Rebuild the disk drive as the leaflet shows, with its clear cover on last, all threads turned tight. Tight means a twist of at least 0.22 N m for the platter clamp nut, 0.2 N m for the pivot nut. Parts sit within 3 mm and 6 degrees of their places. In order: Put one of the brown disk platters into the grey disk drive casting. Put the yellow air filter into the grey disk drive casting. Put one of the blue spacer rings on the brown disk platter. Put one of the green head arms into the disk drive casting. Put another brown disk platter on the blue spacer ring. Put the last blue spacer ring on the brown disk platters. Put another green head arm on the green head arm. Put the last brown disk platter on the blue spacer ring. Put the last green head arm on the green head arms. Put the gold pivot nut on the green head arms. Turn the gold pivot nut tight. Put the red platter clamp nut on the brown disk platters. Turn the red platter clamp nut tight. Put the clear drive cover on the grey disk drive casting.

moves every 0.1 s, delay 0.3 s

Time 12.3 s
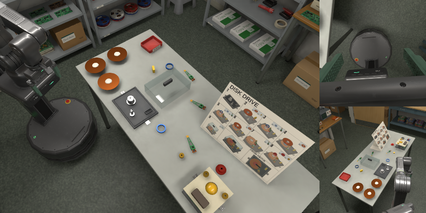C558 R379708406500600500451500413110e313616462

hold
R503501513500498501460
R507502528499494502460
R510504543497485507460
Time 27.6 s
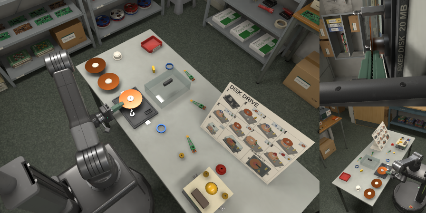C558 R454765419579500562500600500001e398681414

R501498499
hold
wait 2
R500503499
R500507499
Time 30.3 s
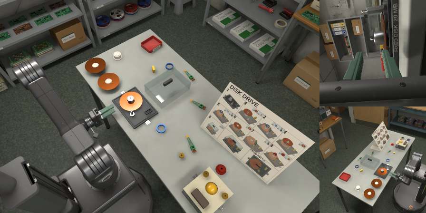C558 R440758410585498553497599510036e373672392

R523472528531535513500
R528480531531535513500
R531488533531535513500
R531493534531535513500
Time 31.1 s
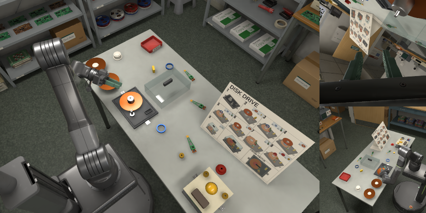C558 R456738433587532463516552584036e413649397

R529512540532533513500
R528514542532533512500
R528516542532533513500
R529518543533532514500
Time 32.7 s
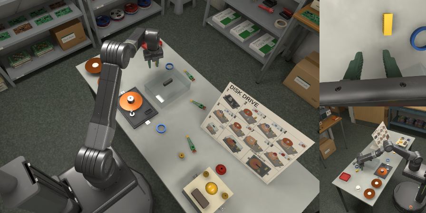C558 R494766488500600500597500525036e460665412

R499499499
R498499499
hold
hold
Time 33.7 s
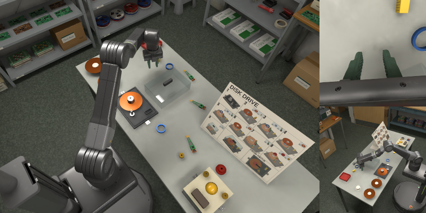C558 R494766487500600500597500525036e459664412

R504450480
R505465481
R504481487
R502492494
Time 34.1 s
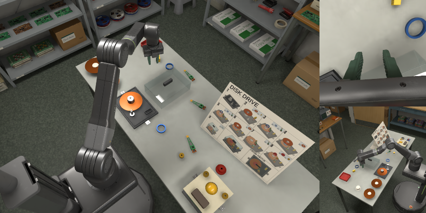C558 R495748482500600500597500525036e459653403

hold
hold
R501503506500509500500
R502507514501520500500
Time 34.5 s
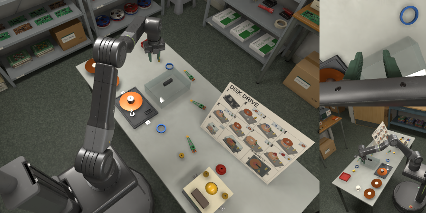C558 R496741478500600500597500525036e459649400

R502509517502533501500
R502507516503543502500
R502507514503548502500
R502508513503549502500
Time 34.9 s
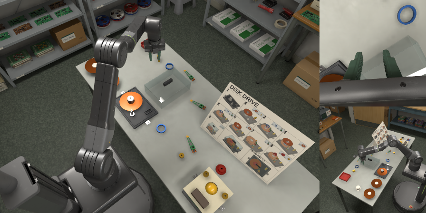C558 R497743482500600501600500504036e460654403

R501509514503549503500
R502509514503549504500
R502510513503549504500
R502510513503549505500
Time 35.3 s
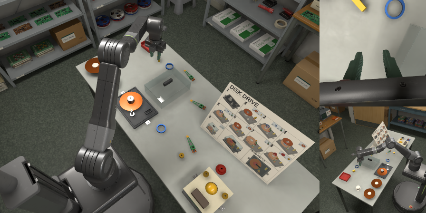C558 R498747489499600506577504437036e461659407

R502510513503549506500
R504511513502549506500
R503511513502549506500
R503511513502549507500
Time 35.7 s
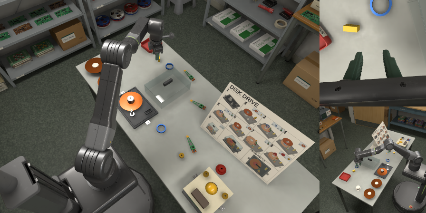C558 R499752496498599511513511401036e462664411

R503511513503549508500
R503512512502548508500
R503511512502547508500
R503512513502543508500
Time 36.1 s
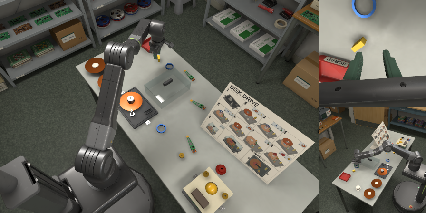C558 R500757502498599515442511420036e463670414

R504512512502532507500
R503511510501520504500
R501506506501510502500
hold
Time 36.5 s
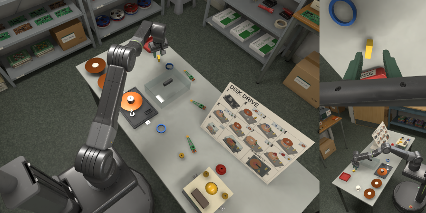C558 R502763508497598520404502474036e465678418

hold
hold
R500506500500499500500
R500512502
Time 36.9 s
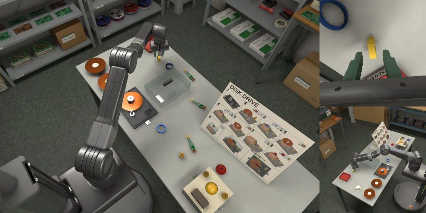C558 R502766511497598521401500487036e465680419

R500515503500499500500
R500512502
R500507500
hold
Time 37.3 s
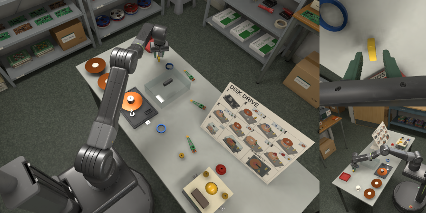C558 R502770512497598521401500486036e465684420

hold
R500498499500500499464
hold
hold
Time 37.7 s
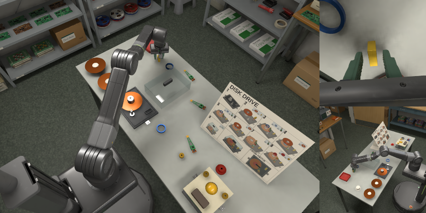C558 R502773512497598521401500485036e466685421

R500499498
hold
hold
hold
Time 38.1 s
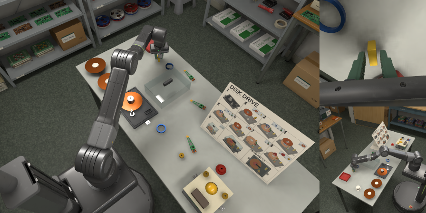C558 R502772512497598520401501485013e465685421

hold
R499485498500499500500
R498470494500497500500
R494457480499491499500
R489454464497483498500
R485455453496474497500
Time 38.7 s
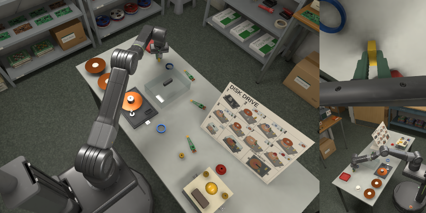C558 R502768512497598520401501484013e465681419

R484462446495466497500
R484469442495462497500
R484474439496462498500
R484478436496462499500
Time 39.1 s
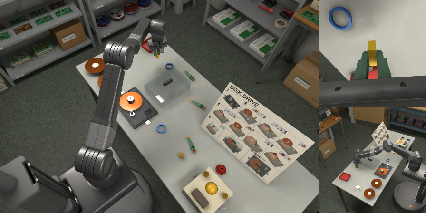C558 R497750496496599515411503455013e461658406

R485482435496461500500
R486488434496461501500
R488493433496462502500
R490499433497462503500
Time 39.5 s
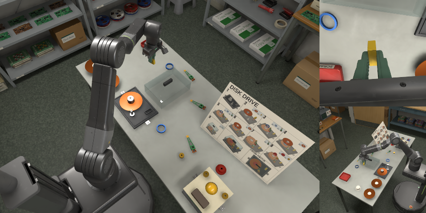C558 R490739470492599507451502413013e457639388

R492506433498461504500
R495515434498461505500
R499524437499462506500
R504533446499469505500
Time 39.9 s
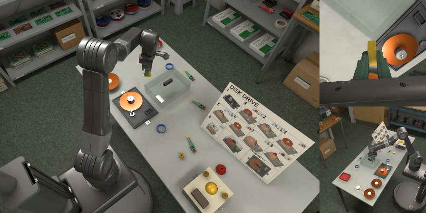C558 R485737441488599497507498400013e454629372

R507538456499477504500
R507534470500486503500
R506525484500494501500
R503512493
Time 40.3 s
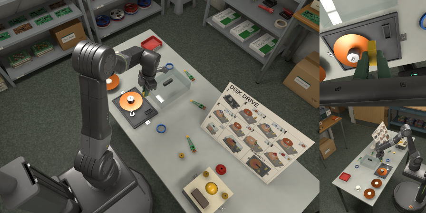C558 R486749416484598489555499416013e457627369

hold
hold
hold
hold
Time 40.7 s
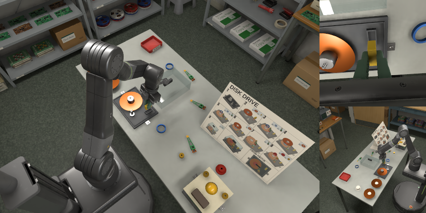C558 R488758410484598487562500422013e460629372

hold
hold
R500500500
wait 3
R500507499506500501500
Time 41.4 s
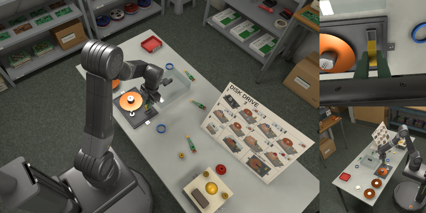C558 R488758410484598487562500422013e460629372

R501514499511500502500
R501515498512501503500
R500513498510500503500
R500510498506500501500
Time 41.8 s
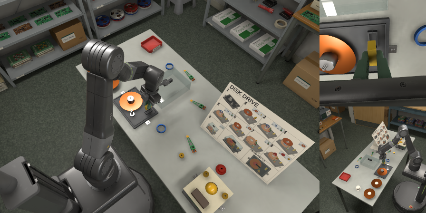C558 R488762410482598495562507422013e461630372

R500506499
R499503500
R499502499
R499501496
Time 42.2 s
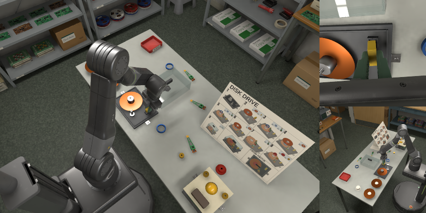C558 R488766410480598505561516423013e464630372

R499500494
R499500496498500500500
R500502498495500499500
R500503499492500498500
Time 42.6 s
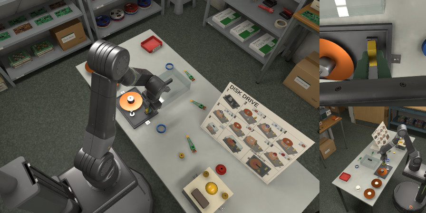C558 R488767409480598505561516423013e464631372

R500503500491500498500
R500503500491499498500
R500503501492499498500
R500501500495500499500
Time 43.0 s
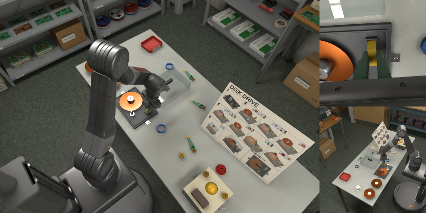C558 R488768410482598495561507421013e464632376

hold
R500500499
hold
R500501499
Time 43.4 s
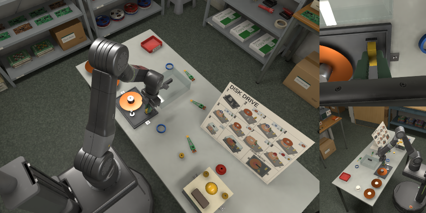C558 R488769410483598487562500421013e463634379

R500504499
R500506499
R500505499
hold
hold
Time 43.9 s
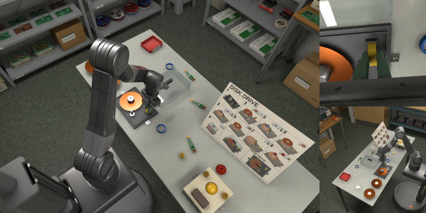C558 R488770410483598487562500421013e463635380

R500502499
R500501499500500499511
hold
R500500499500500500500
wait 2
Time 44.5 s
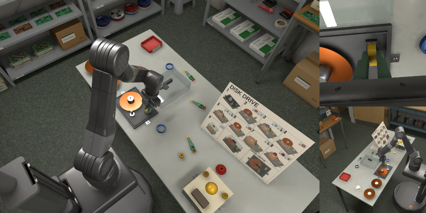C558 R488770410484598487562500421013e463635380

hold
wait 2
R500488499500500500540
R502475497501501499540
R510466486503503497540
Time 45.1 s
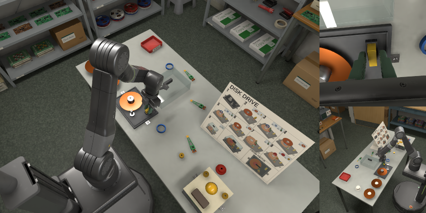C558 R488770410484598487562500421024e463635380

R520465472504506494540
R530479462505508492540
R533499458505508492521
R529520462505507492500
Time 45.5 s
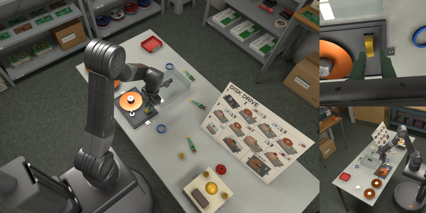C558 R491759406487599490559500419040e460627366

R522534471504506493500
R513533482502504496500
R506524491
R502512496
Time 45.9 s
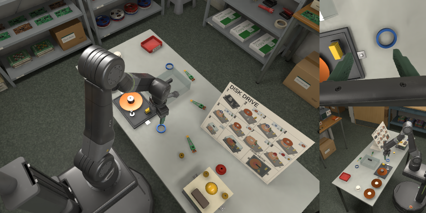C558 R504761389497600499549500413072e466626361

R500503499500500499500
hold
hold
R499506499
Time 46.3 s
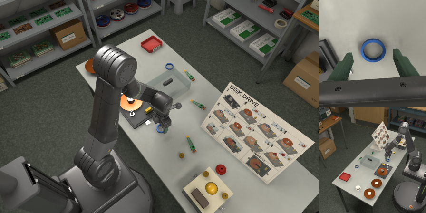C558 R507770386500600500547500412072e470629365

R499512499
R499514499
R499512499
R499507499
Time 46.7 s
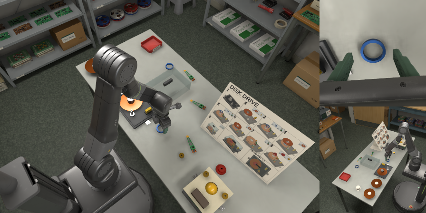C558 R507772386500600500547500412072e472630367

hold
hold
R500499499500500500466
hold
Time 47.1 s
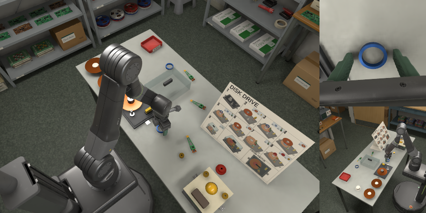C558 R507776386500600500547500412072e474632370

hold
hold
hold
hold
hold
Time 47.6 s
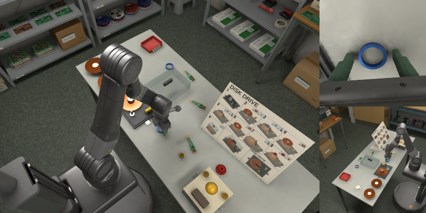C558 R507776386500600500547500412050e474632370

hold
R499487500
R497471501
R491457508500503500500
R485449516500506500500
R476451525500508500500
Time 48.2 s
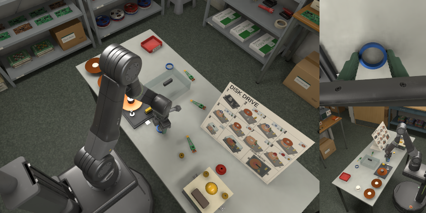C558 R507772386500600500547500412050e470629365

R468458532500510500500
R462471539500510501500
R458484541500510501500
R455498542500510501500
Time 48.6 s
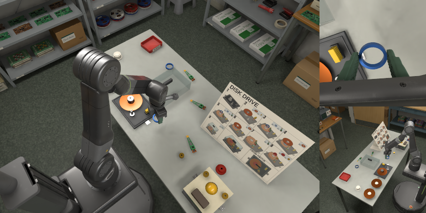C558 R498751395501600500538500408050e454621353

R454509542501510501500
R457519538501509500500
R461524533500507500500
R471522525500504501500
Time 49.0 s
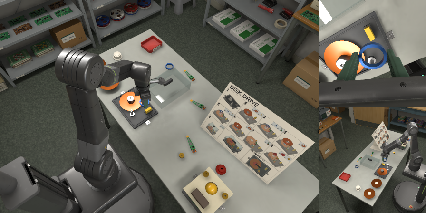C558 R480746413500600499523499403050e447622358

R482517516501502501500
R492509506
R497503501
hold
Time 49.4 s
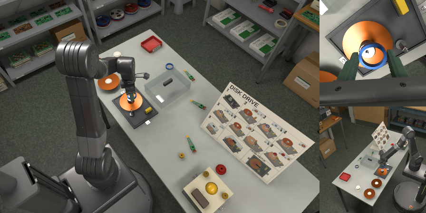C558 R465755426500600499515499401050e443626371

hold
R501507499
R502515499
R501517499
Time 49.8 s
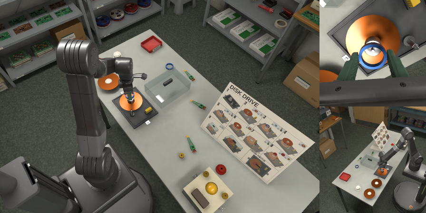C558 R463757427500600500514500401050e442627371

R500514499
R500513498
R501514498
R501515499
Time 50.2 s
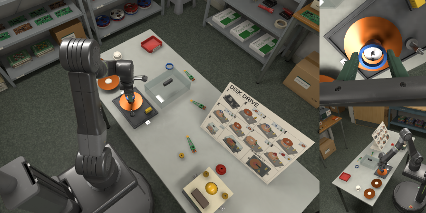C558 R464763427500600500514500401050e443630377

R500513499
R500507499
hold
hold
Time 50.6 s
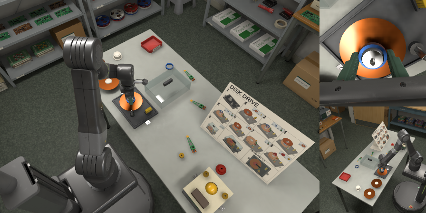C558 R464769427500600500514500401050e444633382

R500500499500500500512
hold
hold
hold
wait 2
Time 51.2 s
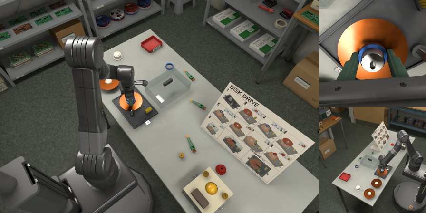C558 R464770427500600500514500401050e444633382

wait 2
R500487499
R501473499500500500480
R507462497
R515456496500501500500
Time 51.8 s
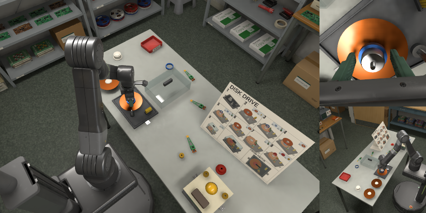C558 R464770427500600499514499401062e443632381

R530458493500505500500
R544465491500508500500
R553474490500510500500
R556480490500512500500
